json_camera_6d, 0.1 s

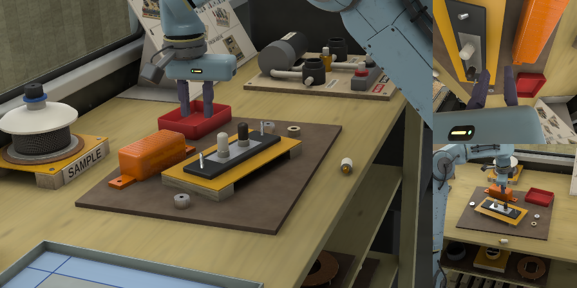R -44 -57 1114, 5 92 38, -96 -6 29, 27. Camera 1331, -6 -92 -38
{"arm": {"position": [-0.044, -0.057, 1.114], "rotation": [-0.289, 0.382, -0.878, -0.956, -0.065, 0.286], "gripper": 0.027}}

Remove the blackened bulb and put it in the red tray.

{"arm": {"position": [-0.001, -0.061, 1.108], "rotation": [-0.119, 0.386, -0.915, -0.992, 0.002, 0.129], "gripper": 0.027}}
